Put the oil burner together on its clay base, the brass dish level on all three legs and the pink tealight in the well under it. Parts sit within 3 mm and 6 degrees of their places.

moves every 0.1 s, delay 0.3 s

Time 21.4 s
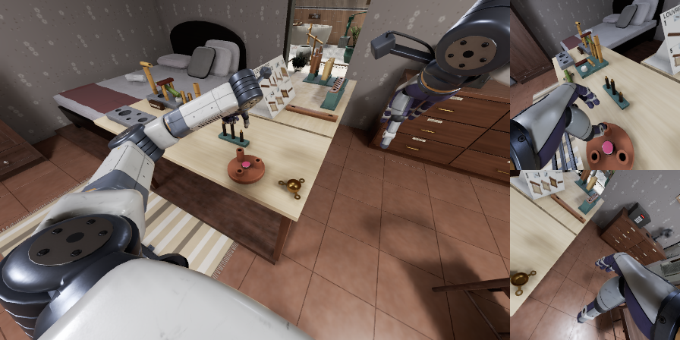C546 R580556339500600500550500587096t515488623i521606624m504606625r487607622l472604602e620526255 L489582398519594530576505435036t515477624i524426625m507425625r490460565l478461560e425571341

L483500554496506506500t500496499i500504499m500504499r500499500l500500499
L483505555497507506500t500492498i499506499m500506499r500499498l500500498
L483508554497507506500t500502500i500500501m500500501r500500501l500500501
L485516549497506506500t500499500i500501500m500501500r500500501l500500501
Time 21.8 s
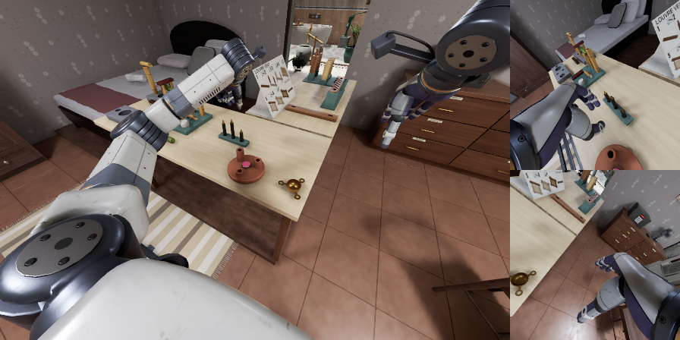C546 R580556339500600500550500587096t515488623i521606624m504606625r487607622l472604602e620526254 L482575417514597521569506428030t515475624i524430625m506429625r490460566l479461559e429564344

L487528544497506506500t500504501i500499500m500499500
L491542531497506506500t500496499i500502499m500503499r500500499l500500499e518503504
L496552517497506507500t501491498i500504499m500505499r500500497l501500497
L499555507497507507500t501489498i500506499m500506499
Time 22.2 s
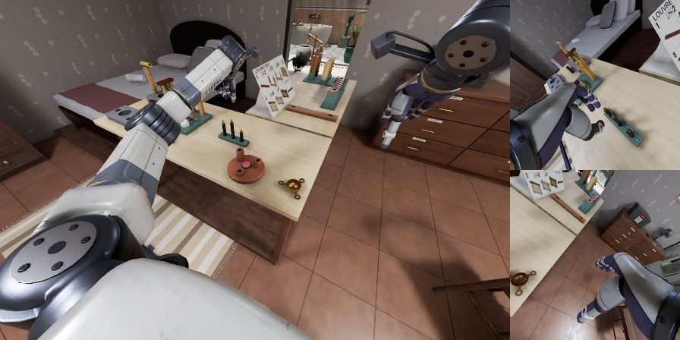C546 R580556339500600500550500587096t515488623i521606624m504606625r487607622l472604602e620526254 L475579438507599513561506421025t515472623i523432625m506432625r490460566l479461559e438560347

L500554502496506506500t500504502i500498501m500498501r500500502l500500501
L501547501497504504500t499509502i500496501r500500502
L501539500499502502500r500500502
L500527500l500500501
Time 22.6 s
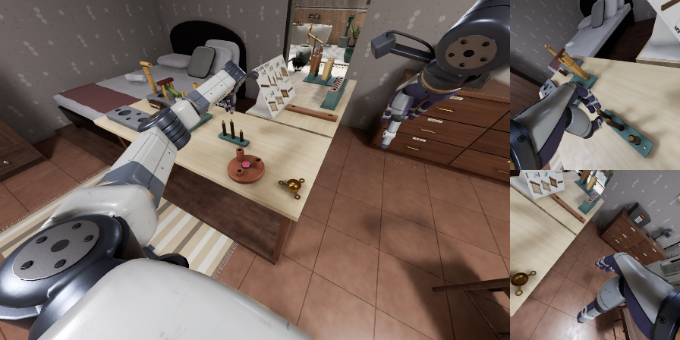C546 R580556339500600500550500587096t515488623i521606624m504606625r487607622l472604602e620526254 L473599444499600507552507415012t516464622i523437624m506437624r490460563l479461557e444563348

L500518499
L500510500
L500506500
hold
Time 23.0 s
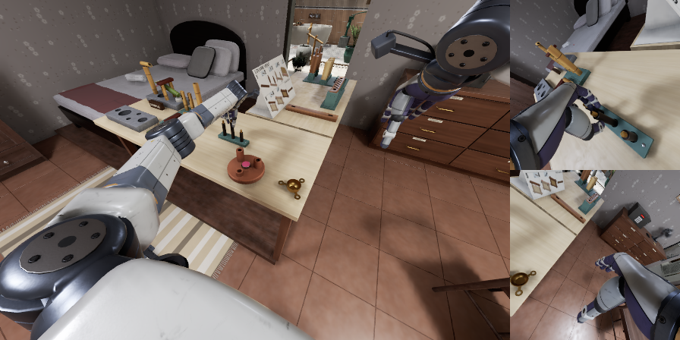C546 R580556339500600500550500587096t515488623i521606624m504606625r487607622l472604602e620526254 L473614444497600505550506414026t515474624i523432625m506432625r490460566l479461559e446570347

hold
L500500500
hold
Lt500499500i500501500m500502500
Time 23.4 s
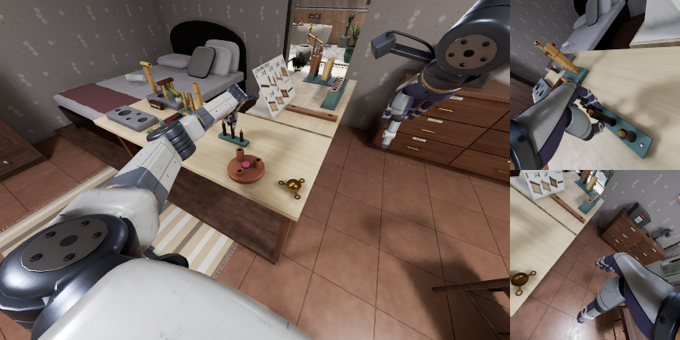C546 R580556339500600500550500587096t515488623i521606624m504606625r487607622l472604602e620526254 L473616444497600505550506414026t515474624i523432625m506432625r490460566l479461560e446572347

Lt500492500i500509500m500508500
Lt500496500i500501500m500502500
Lt500496500i500504500m500505500
Lt500498500i500504500m500505500
Li500504500m500505500
Lt500499500i500505500m500504500
Lt500496499i500501499m500501499
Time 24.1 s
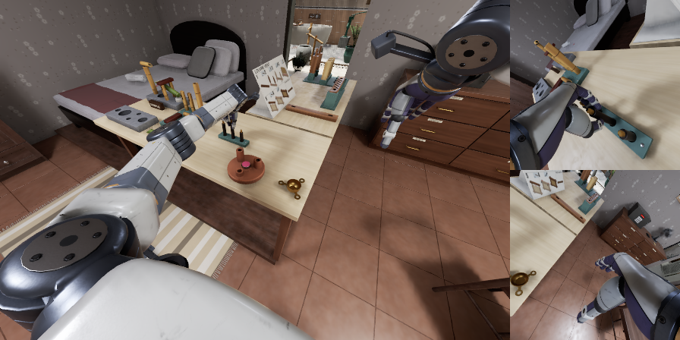C546 R580556339500600500550500587096t515488623i521606624m504606625r487607622l472604602e620526254 L473616444497600505550506414017t515469624i523436625m507437625r490460566l479461560e446572347

Lt501491498i499502499m499503498r500500497l500500498
Lt501487496i499504498m499504497l501500497
Lr500500497
L500498500i499507498m500505498r500500497l501499497
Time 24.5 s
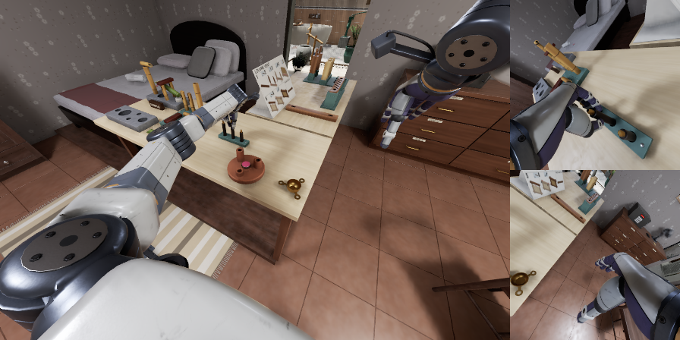C546 R580556339500600500550500587096t515488623i521606624m504606625r487607622l472604602e620526254 L473616444497600505550506414012t515469624i524441625m507442626r490460566l479461560e446572347

L500495500
L500486500t501491497r500500497l500500498
L500477500t500493498i499505498m500503499r500500497l500500498
L501471496i499504499l500500498
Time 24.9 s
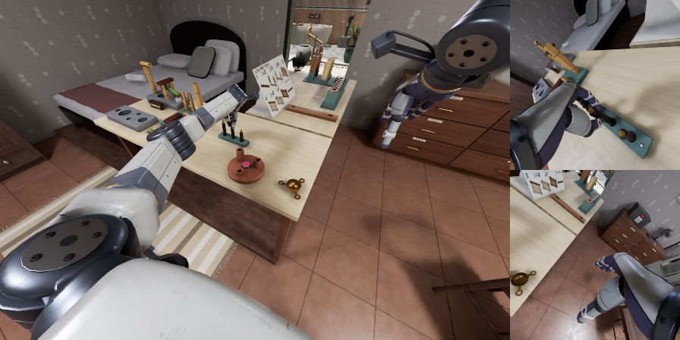C546 R580556339500600500550500587096t515488623i521606624m504606625r487607622l472604602e620526254 L473616444497600505550506414010t515466624i524440625m506442624r491460562l479461556e446571347

L502470490r499499498l500499498
L505475476e477494497
L508481460e466497493
L509486448t501492498i499505498m500504499r500499499l500499499e465503491
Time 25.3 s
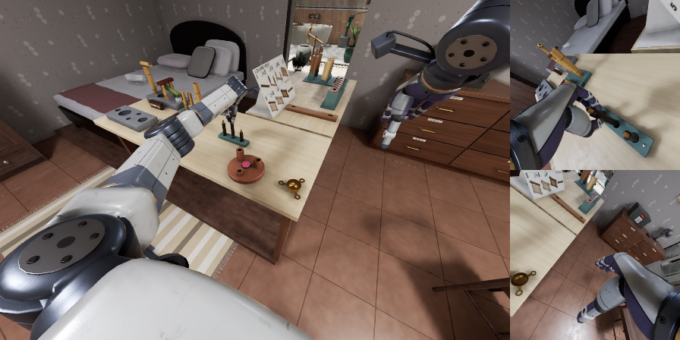C546 R580556339500600500550500587096t515488623i521606624m504606625r487607622l472604602e620526254 L473608444497600505550506414010t515466624i524440625m506442625r491460559l479460553e445569347

L510486444t501490497i499506498e469504490
L511487443499499500500t501489497m500505498r500499499e476501492
L512487443i499506498r500499499
L512487443
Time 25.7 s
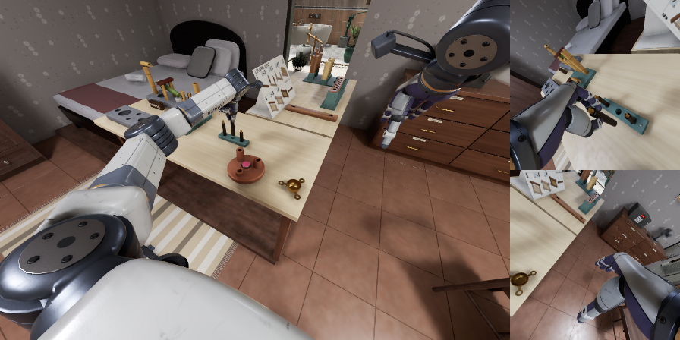C546 R580556339500600500550500587096t515488623i521606624m504606625r487607622l472604602e620526254 L476599429497600506550507414010t515466624i523440625m506442625r490459557l478459552e433568345

L511486444r500499499
L511486444e494495498
L512486444e492476500
L511494450e490466500
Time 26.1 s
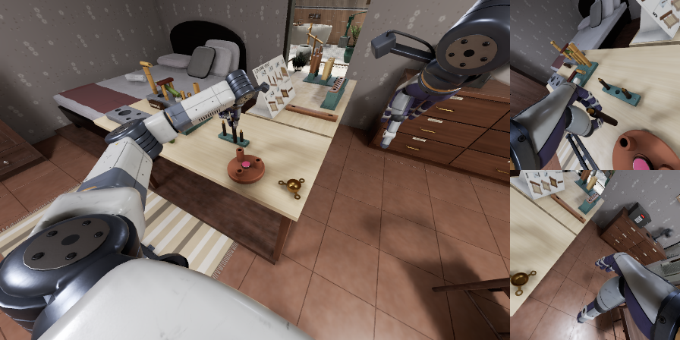C546 R580556339500600500550500587096t515488623i521606624m504606625r487607622l472604602e620526254 L480593406496600507551508414010t515466624i523440625m506442625r490458556l478458551e424568341

L508504458498499500500e494470500
L505520472e495483499
L502533487e498495499
L500534496
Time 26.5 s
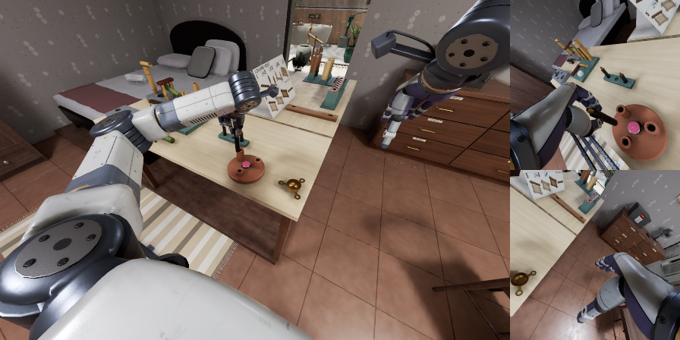C546 R580556339500600500550500587096t515488623i521606624m504606625r487607622l472604602e620526254 L485588384497600507551508414010t515466624i523440625m506442625r490457556l478458551e420560341

L500525499
L500513500
L500507500
L500503500
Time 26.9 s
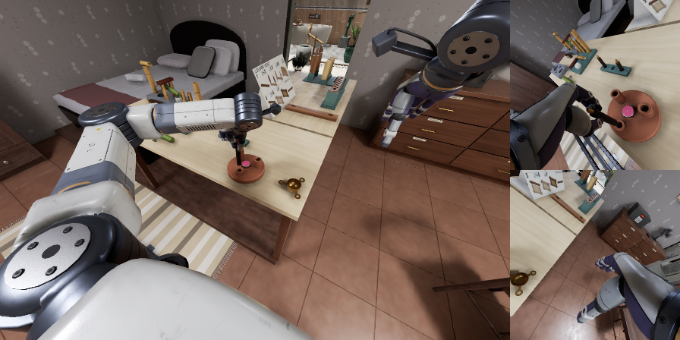C546 R580555339500600500550500587096t515488623i521606624m504606625r487607622l472604602e620525254 L486598376496600505551506414010t515466624i523440625m506442625r490457556l478458551e419556340

hold
hold
hold
L500503499501499500500
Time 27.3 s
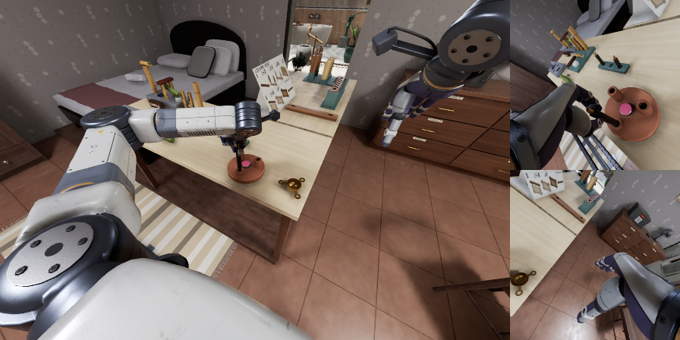C546 R580555339500600500550500587096t515488623i521606624m504606625r487607622l472604602e620525254 L486602376497600505551506414010t515466624i523440625m506442625r490457556l478458551e419558340

L500507499
L500510499501500501500
L500510500
L500510500
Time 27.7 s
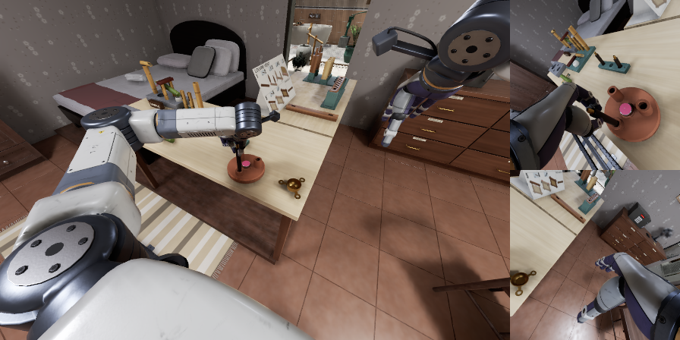C546 R580555339500600500550500587096t515488623i521606624m504606625r487607622l472604602e620525254 L486603376497600506552507415010t515466624i523440625m506442625r490457556l478458551e419558340

L500509500
L500509500
L500509500
L500506500
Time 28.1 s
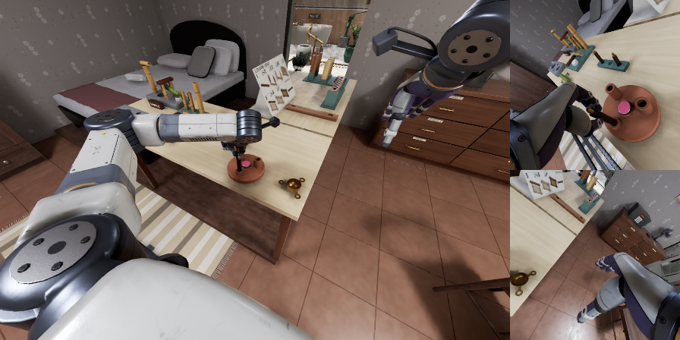C546 R580555339500600500550500587096t515488623i521606624m504606625r487607622l472604602e620525254 L486607376496600506552508415010t515466624i523440625m506442625r490457556l478458551e419560340

hold
hold
hold
Lt500494498i500503499m500502499
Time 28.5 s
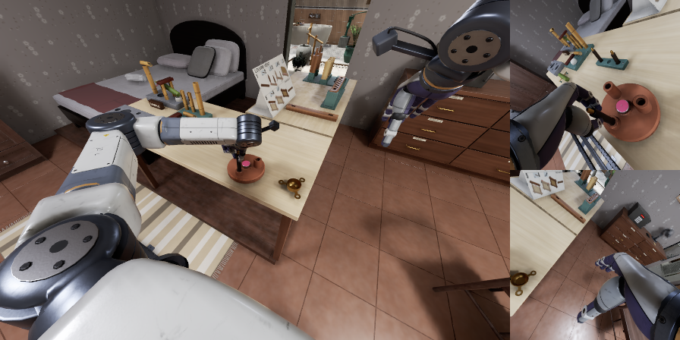C546 R580555339500600500550500587096t515488623i521606624m504606625r487607622l472604602e620525254 L486610376496600507552508415010t515466624i523440625m506442625r490457556l478458551e419561340

Lt500501500i500501500m500501500
Lt500502500i500498500m500498500
Lt500502500i500497500m500497500
Lm500498500
hold
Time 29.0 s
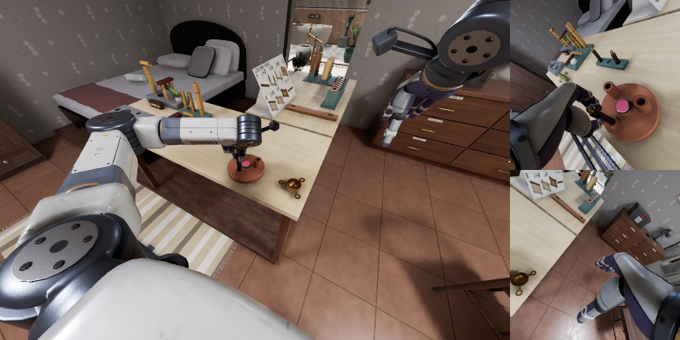C546 R580555339500600500550500587096t515488623i521606624m504606625r487607622l472604602e620525254 L486610376496600507552508415012t515468624i524440625m506442625r490457556l478458551e419561340

L500494500t500503500i500497500m500495500r500502504l500501501
L500483500r500501504l501502505
L500469500500501500500r500502507l500501504
L500458500500503500500l500501503
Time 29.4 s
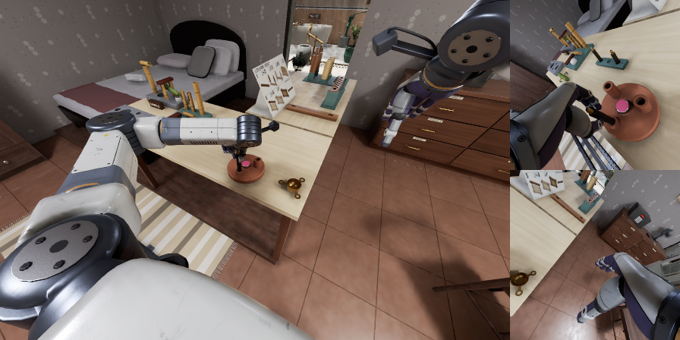C546 R580555339500600500550500587096t515488623i521606624m504606625r487607622l472604602e620525254 L486610376496600506552508415016t515469624i524437625m506439625r490457556l478458551e419561340

Re500500500 L499458506500504500500t501502500i500498500m500498500r500500503l500500502e497482499
L495469515500504500500r500500502
L490485528500504500500r500500502l500500502
L486500542500505500500r500500502
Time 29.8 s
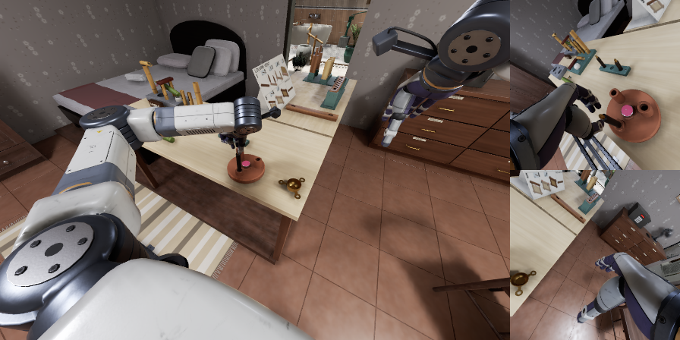C546 R580555339500600500550500587096t515488623i521606624m504606625r487607622l472604602e620525254 L486597376496600507549508413022t515472624i524435625m506434625r490460563l478460556e418558340

L483509551500506500500l500500502
L481512554500506500500l501500501
L481512554500507499500l501500501
L482512554501507499500
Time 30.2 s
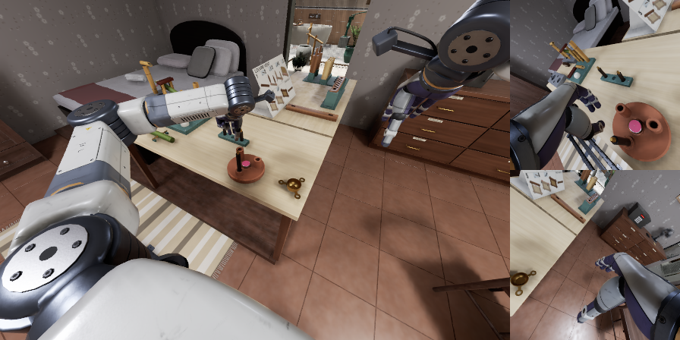C546 R580555339500600500550500587096t515488623i521606624m504606625r487607622l472604602e620525254 L482592389496600506544507410025t515473624i524433625m506433625r490460565l478461558e416554339

L482512554501506500500e505500503
L482512555501506500500
L482511555501507500500
L482512554501507500500
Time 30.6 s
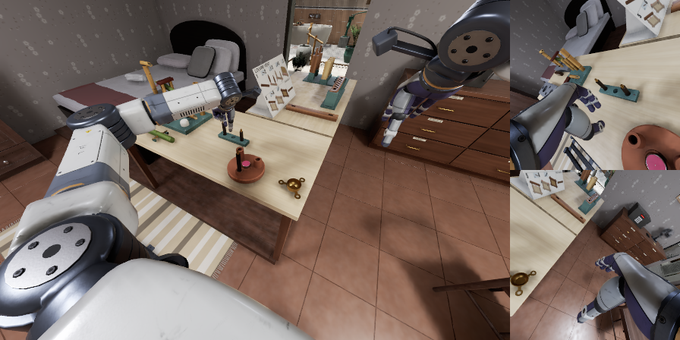C546 R580555339500600500550500587096t515488623i521606624m504606625r487607622l472604602e620525254 L474596411497600506535506407025t515473624i524433625m506433625r490459566l479461559e415556338

L482512554501507499500
L483512553501506499500
L486515544501505500500
L490520531501505500500
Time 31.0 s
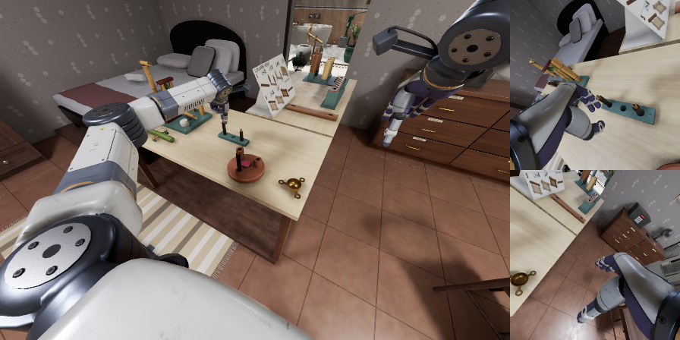C546 R580555339500600500550500587096t515488623i521606624m504606625r487607622l472604602e620525254 L467601434498600505526506404025t515473624i524433625m506433625r490459566l479461559e420556341

L495526517501504500500
L498531507
L500530502
L500523500
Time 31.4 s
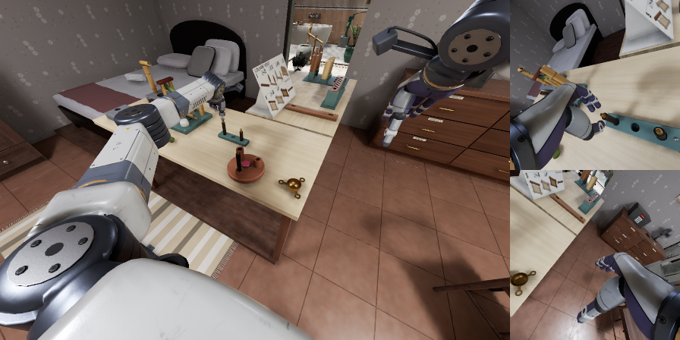C546 R580555339500600500550500587096t515488623i521606624m504606625r487607622l472604602e620525254 L461608450499600505518506402025t515473624i524433625m506433625r490459566l479461559e433559346

L501514500
L501508500
L500504500
hold
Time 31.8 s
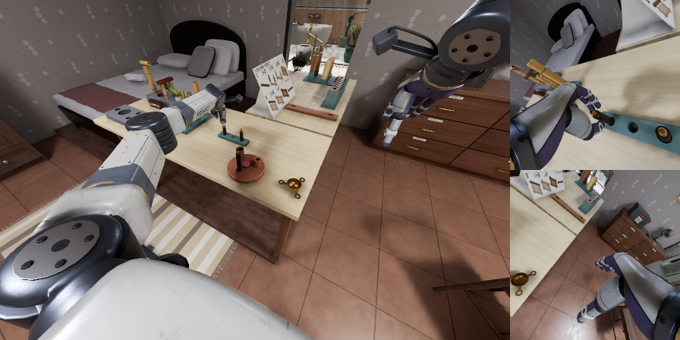C546 R580555339500600500550500587096t515488623i521606624m504606625r487607622l472604602e620525254 L461618451499600506518506402025t515473624i524433625m506433625r490459566l479461559e436564346

hold
hold
Lt500490500i500510500m500510500
Lt500498500i500501500m500501500
Lt500498500i500503500m500503500
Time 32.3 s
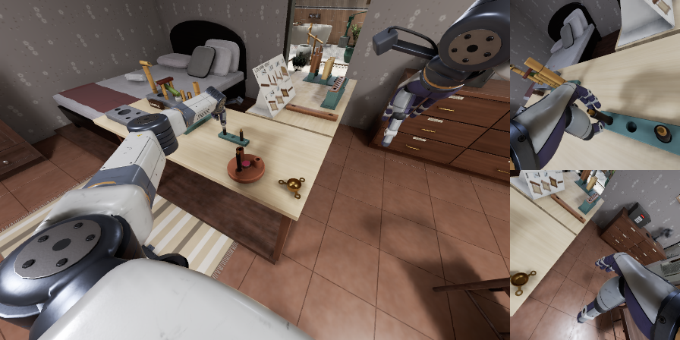C546 R580555339500600500550500587096t515488623i521606624m504606625r487607622l472604602e620525254 L461620451499600506518506402025t515473624i524433625m506433625r490459566l479461559e436565346

Lt500497500i500505500m500505500
Lt500497500i500505500m500505500
Lt500497500i500505500m500504500
Lt500497499i499502499m500501499
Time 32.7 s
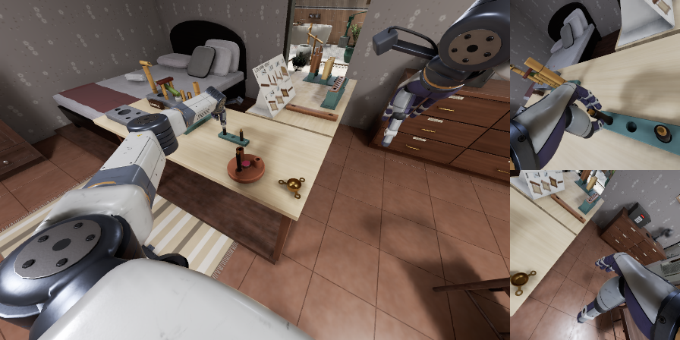C546 R580555339500600500550500587096t515488623i521606624m504606625r487607622l472604602e620525254 L461620451499600506518506402017t515469624i524437625m506437625r490459566l479461559e436565346

Lt500492497i499504498m500503498r500500498l500500498
Lt501487496i498505498m500505497r500500497
Ll501500497
L500498500i499506498r500500497
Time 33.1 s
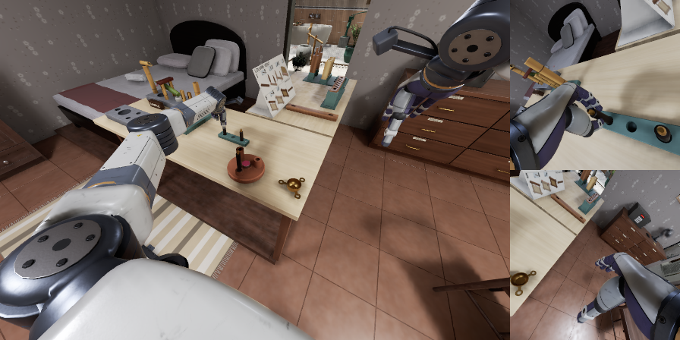C546 R580555339500600500550500587096t515488623i521606624m504606625r487607622l472604602e620525254 L461620451499600506518506402012t515468624i524441626m506441625r490459566l479461559e436565346

L500496500i499507498r500500497l501499498
L500489500r500500497l500500498
L500480500e497488501
L502475497r500500497l500500498
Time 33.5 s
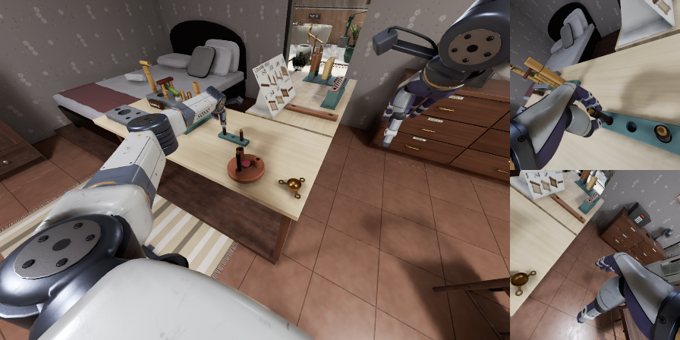C546 R580555339500600500550500587096t515488623i521606624m504606625r487607622l472604602e620525254 L461620451499600506518506402010t515466624i524441625m506441625r490460562l479460556e436565346

L505478492
L512483483
L522488471r499499498l500499498
L528491461
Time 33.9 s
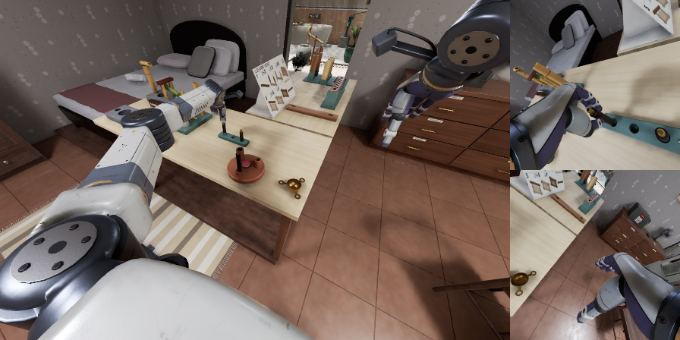C546 R580555339500600500550500587096t515488623i521606624m504606625r487607622l472604602e620525254 L461612450499600506518506402010t515467624i524441626m506441625r491460559l479460553e435562346

L531492455
L532491453r500498499l500499499e485494495
L533491454e491493497
L533491454499499500500
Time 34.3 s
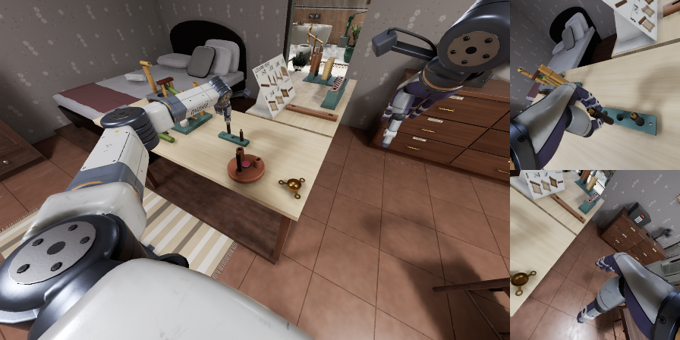C546 R580555339500600500550500587096t515488623i521606624m504606625r487607622l472604602e620525254 L471607437499600507518507402010t515467624i524441626m506441625r490459557l478459551e426560343

L533492454
L533491454
L534491454
L534491454e511497505
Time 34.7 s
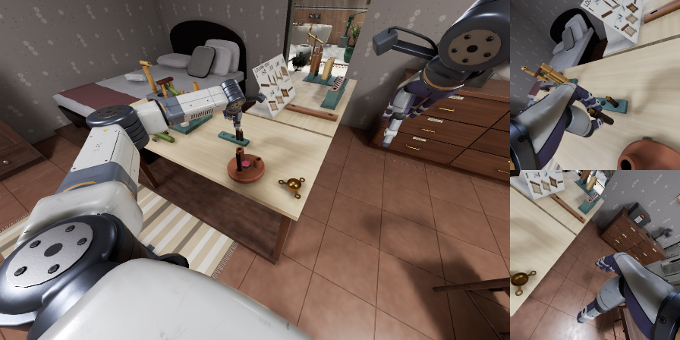C546 R580555339500600500550500587096t515488623i521606624m504606625r487607622l472604602e620525254 L484603418499600507519507402010t515467624i524441626m506441625r490457556l478458551e421558341

L533492455e514496506
L529494460e515497506
L523498469e516498506
L514503481e511500504
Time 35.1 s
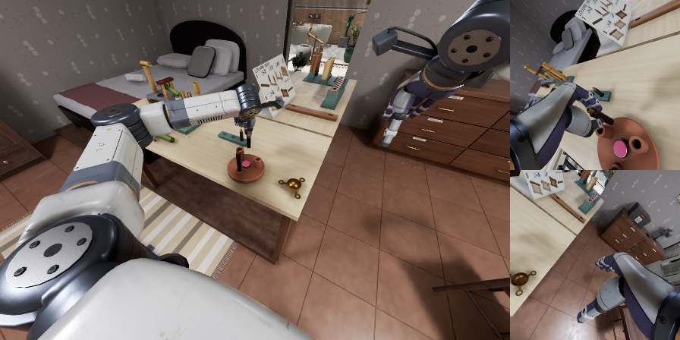C546 R580555339500600500550500587096t515488623i521606624m504606625r487607622l472604602e620525254 L497600399499600507519507402010t515467624i524441626m506441625r490457556l478458551e423558342

L506509492499499500500
L501510499
L500508500499500500500
L500504500
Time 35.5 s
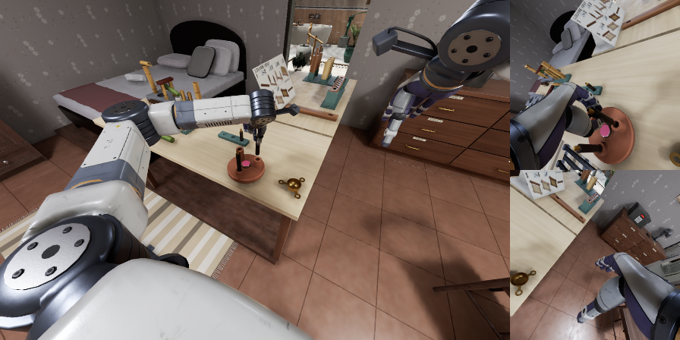C546 R580555339500600500550500587096t515488623i521606624m504606625r487607622l472604602e620525254 L506599388499600507519507402010t515467624i524441626m506441625r490457556l478458551e428556344

hold
hold
hold
L499505499501500499500
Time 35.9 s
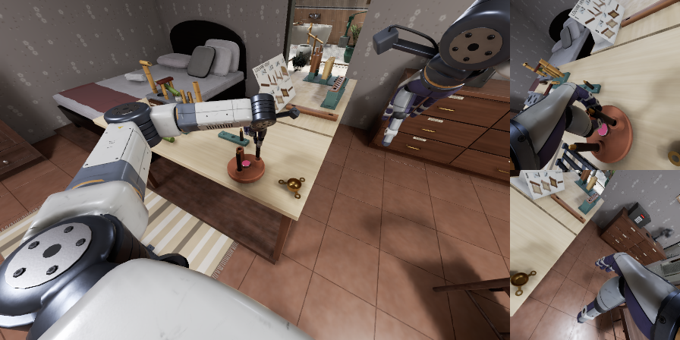C546 R580554339500600500550500587096t515488623i521606624m504606625r487607622l472604602e620525254 L506602388499600506519506402010t515467624i524441626m506441625r490457556l478458551e429557344

L498510498501500497500
L498513498
L499512500501500499500
L500513500
L501513500
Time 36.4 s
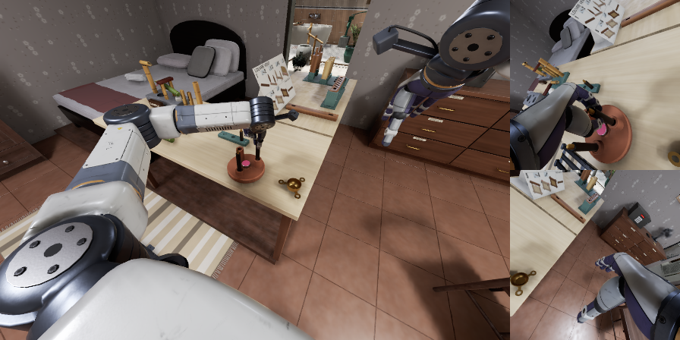C546 R580554339500600500550500587096t515488623i521606624m504606625r487607622l472604602e620525254 L505604387500600507519506402010t515467624i524441626m506441625r490457556l478458551e427559344

hold
L500503500
hold
hold
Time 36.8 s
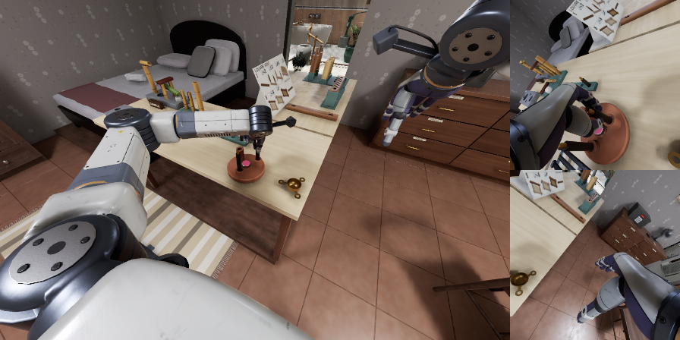C546 R580554339500600500550500587096t515488623i521606624m504606625r487607622l472604602e620525254 L505609387501600508519507402010t515467624i524441626m506441625r490457556l478458551e427561344

Lt501492497i499505498m500503499
Lt500497500i500502500m500501500
Lt500501500i500499500m500499500
Lt500502500i500497500m500497500
hold
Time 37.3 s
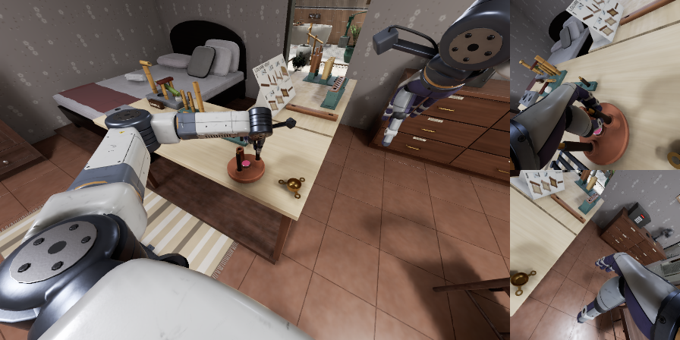C546 R580554339500600500550500587096t515488623i521606624m504606625r487607622l472604602e620525254 L505609387501600508519507402010t515467624i524441625m507441625r490457556l478458551e427561344

Lt500501500
L500498500t500503500i500495500m500496500r500501501l500501501
L500488500i500496500r500503503
L500477500r500502506l500501504
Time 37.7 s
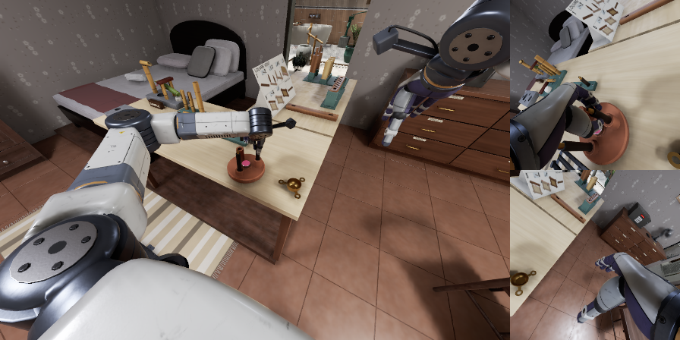C546 R580554339500600500550500587096t515488623i521606624m504606625r487607622l472604602e620525254 L505610387501600507519507402015t515469624i524438626m507439625r490457556l478458551e427561344

L500466501r500501504l501503505
L499462502t500502501i500498500m500498501r500500503l501501506e500482501
L496472510r500500502e498485500
L492489520i500499500m500498500r500500502l500500503e497495499
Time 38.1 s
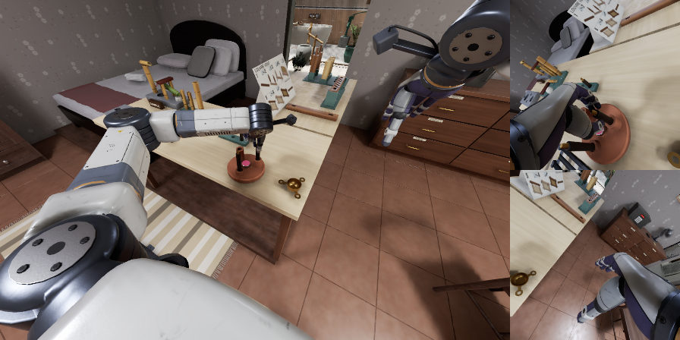C546 R580554339500600500550500587096t515488623i521606624m504606625r487607622l472604602e620525254 L505605387501600508520507402021t515471624i524434626m507435625r490460559l478459552e427560344

L487506533499501501500r500500502e495503498
L483515544r500500502e498506499
L480519549r500500502e498506499
L479519550r500500502e501507500
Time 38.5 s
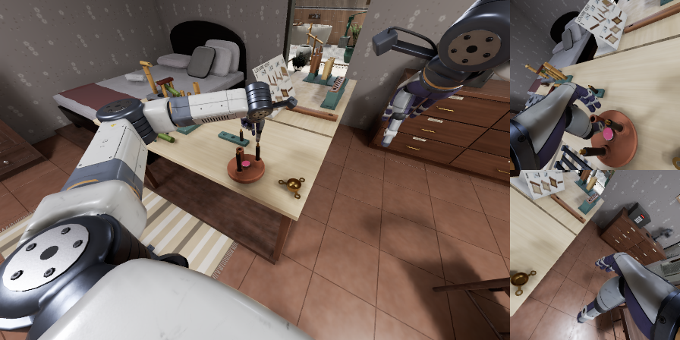C546 R580555339500600500550500587096t515488623i521606624m504606625r487607622l472604602e620525255 L504595392501600508520507402025t515473625i524433626m507433626r490460563l479461558e426555344

L480519550e504505501
L480520550501501501500
L480520550
L481519548
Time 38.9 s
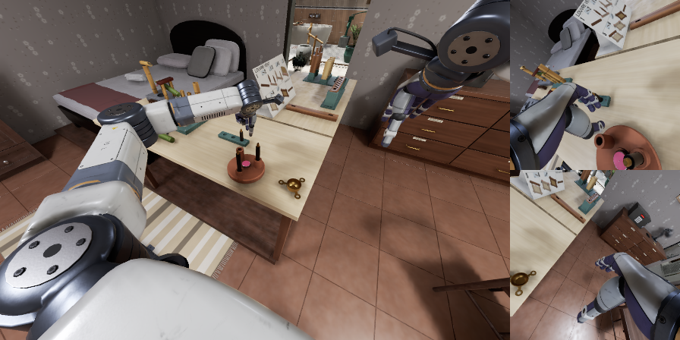C546 R580555339500600500550500587096t515488623i521606624m504606625r487607622l472604602e620525254 L496601410500600506519506402026t515474625i524433626m507432625r490460566l478461559e426558343

L485519537
L490520524
L495525512501500501500
L499529505
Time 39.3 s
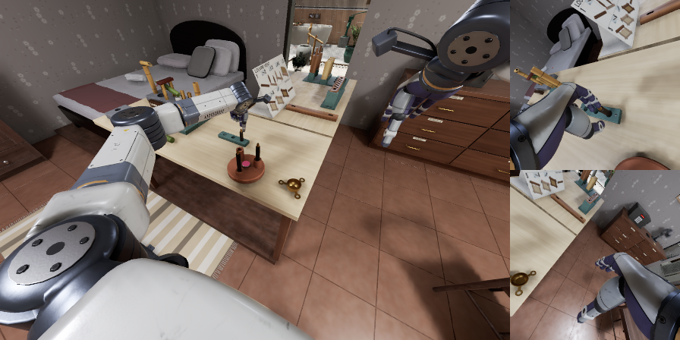C546 R580555339500600500550500587096t515488623i521606624m504606625r487607622l472604602e620525254 L488610431499600506518506402026t515474625i524433626m507432625r490460566l478461559e432561345

L500525501
L500518500500500500500
L500510500
L500505500
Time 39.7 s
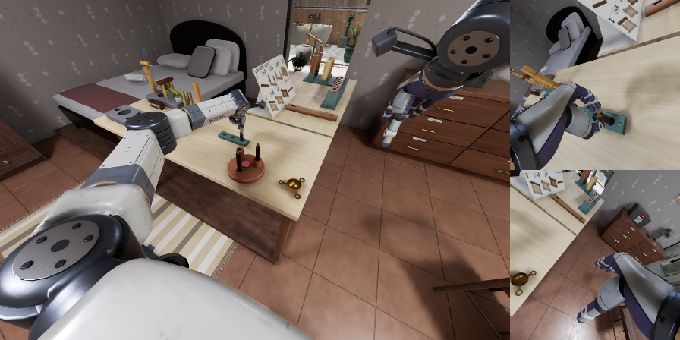C546 R580555339500600500550500587096t515488623i521606624m504606625r487607622l472604602e620525254 L485619437499600506517506402026t515473625i524433626m507432625r490460566l478461559e436565346

hold
hold
hold
L501500499t500498500i500502500m500502500
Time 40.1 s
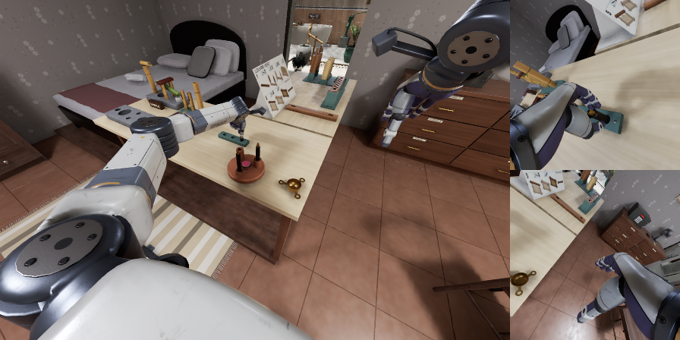C546 R580555339500600500550500587096t515488623i521606624m504606625r487607622l472604602e620525254 L485625437499600506517506402026t515473625i524433626m507432625r490460566l478461559e437567346

Lt500493500i500506500m500506500
Lm500510500
Lt500494500i500506500m500505500
Li500506500m500502500
Lt501494498i499502499m500501499r500500499
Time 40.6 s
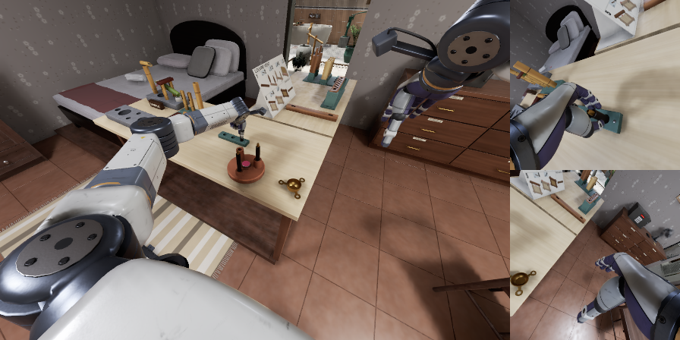C546 R580555339500600500550500587096t515488623i521606624m504606625r487607622l472604602e620525254 L485625437499600506517506402018t515469625i524436626m507437625r490460566l478461559e437567346

Lt501491497i499502499m499504498r500500497l501499498
L500500500t501490497
L500497500i499505498m500506498r500500497l501499497
L500493500m500506498r500500497
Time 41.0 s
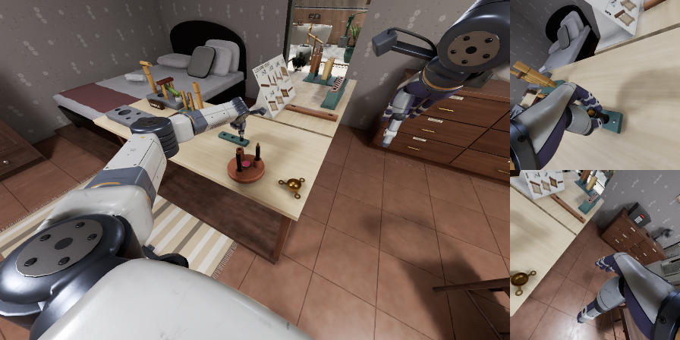C546 R580555339500600500550500587096t515488623i521606624m504606625r487607622l472604602e620525254 L485625437499600506517506402012t515467625i524440626m507439626r490460566l478461559e437567346

L500484500t500492498r500500497l500500498e498491501
L500477499t500491497r500500497l500500498e496487501
L501474493
L501476485i500503499r500499497l500499498
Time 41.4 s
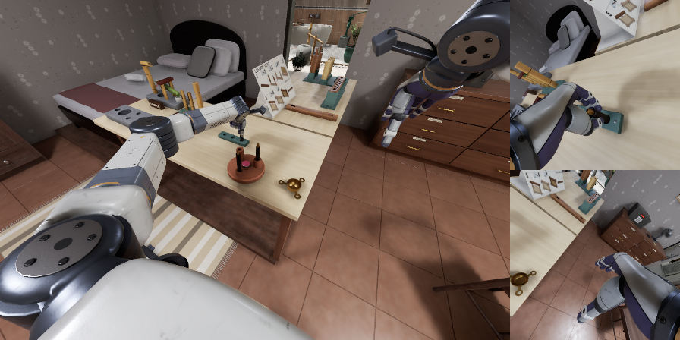C546 R580555339500600500550500587096t515488623i521606624m504606625r487607622l472604602e620525254 L485623437499600506517506402010t515466625i523441625m506440625r490460562l479460556e437567346

L500477471
L501477459t499491497l500499498
L501478451499499500500r500499498l500499498
L501478449t499489497i499504499m500506497
